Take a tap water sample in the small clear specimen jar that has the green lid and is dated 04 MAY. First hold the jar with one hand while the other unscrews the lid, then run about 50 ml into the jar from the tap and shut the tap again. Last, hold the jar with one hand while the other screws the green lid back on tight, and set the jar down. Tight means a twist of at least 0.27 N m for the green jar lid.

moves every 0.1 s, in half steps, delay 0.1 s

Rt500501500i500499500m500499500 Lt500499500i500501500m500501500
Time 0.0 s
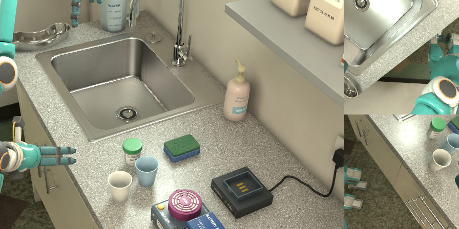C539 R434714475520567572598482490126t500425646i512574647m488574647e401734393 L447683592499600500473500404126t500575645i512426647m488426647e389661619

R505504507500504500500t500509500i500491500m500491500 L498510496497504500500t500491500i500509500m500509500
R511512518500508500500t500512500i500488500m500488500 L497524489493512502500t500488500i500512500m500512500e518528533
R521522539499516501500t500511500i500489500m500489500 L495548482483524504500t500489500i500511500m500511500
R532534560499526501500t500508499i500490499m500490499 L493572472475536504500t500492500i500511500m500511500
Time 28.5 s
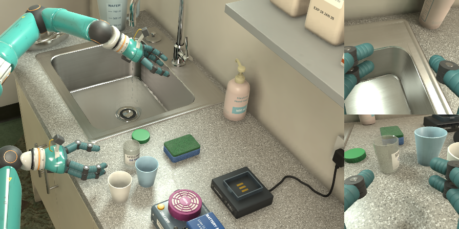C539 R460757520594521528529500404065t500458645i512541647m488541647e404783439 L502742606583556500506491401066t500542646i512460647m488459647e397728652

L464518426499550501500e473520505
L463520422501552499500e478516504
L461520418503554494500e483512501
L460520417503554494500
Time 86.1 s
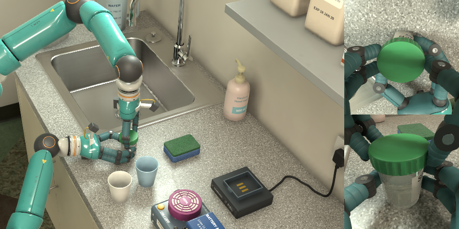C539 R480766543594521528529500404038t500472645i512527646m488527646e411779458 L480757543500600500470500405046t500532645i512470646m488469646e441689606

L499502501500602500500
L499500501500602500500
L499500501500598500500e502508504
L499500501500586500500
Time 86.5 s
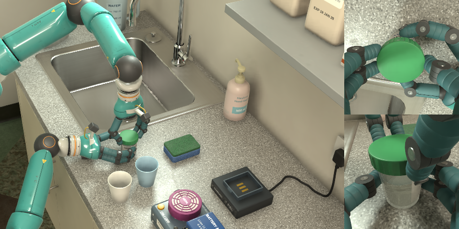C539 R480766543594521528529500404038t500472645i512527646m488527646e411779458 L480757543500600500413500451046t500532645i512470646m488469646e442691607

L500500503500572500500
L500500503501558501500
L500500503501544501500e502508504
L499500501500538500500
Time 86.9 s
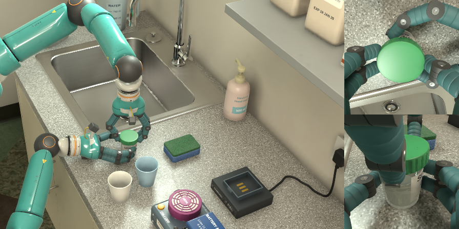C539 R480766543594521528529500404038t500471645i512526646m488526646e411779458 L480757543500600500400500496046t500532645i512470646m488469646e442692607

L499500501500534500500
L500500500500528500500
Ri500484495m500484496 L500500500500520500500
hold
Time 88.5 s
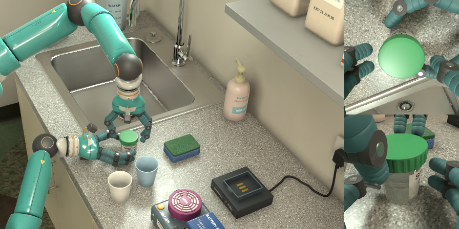C539 R477765542594521529529500404066t500457646i512541647m488541647e410780457 L480753544500600500400500503068t500543645i512458646m488459646e442691607

R451474485e497502492 L499436499e496488496
R444464484e498502496 L499428499
R447460484e499502501 L500432500
R460466488e502498504 L500448500
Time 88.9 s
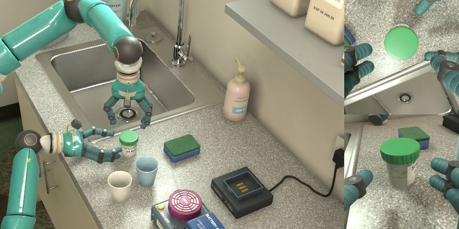C539 R466758539594521529529500404067t500457646i512542647m488541647e409781456 L480739544500600500400500503068t500543646i512458646m488459646e441687606

R474474493 L500466500
R489488498 L500484500
hold
R500500500
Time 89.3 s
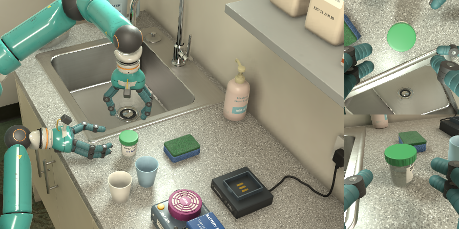C539 R462755538594521529529500404068t500457646i512542647m488541647e410780457 L480734544500600500400500503068t500543646i512458646m488459646e440686606

hold
hold
hold
hold
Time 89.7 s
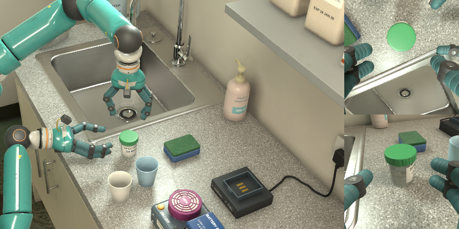C539 R462755538594521528529500404068t500457646i512542647m488541647e410780457 L480734544500600500400500503068t500543646i512458646m488459646e440686606

hold
hold
hold
hold
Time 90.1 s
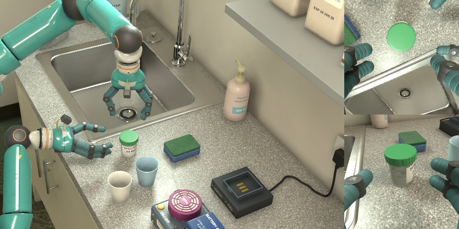C539 R462755538594521528529500404068t500457646i512542647m488541647e410780457 L480734544500600500400500503068t500543646i512458646m488459646e440686606

hold
hold
hold
hold
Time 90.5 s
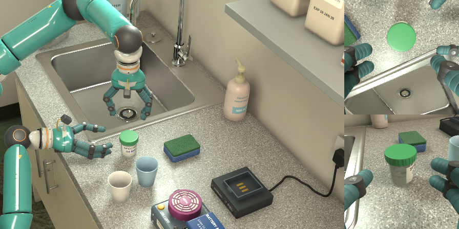C539 R462755538594521528529500404068t500457646i512542647m488541647e410780457 L480734544500600500400500503068t500543646i512458646m488459646e440686606

hold
hold
hold
hold
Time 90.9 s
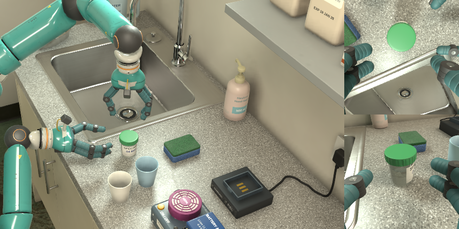C539 R462755538594521529529500404068t500457646i512542647m488541647e410780457 L480734544500600500400500503068t500543646i512458646m488459646e440686606

done
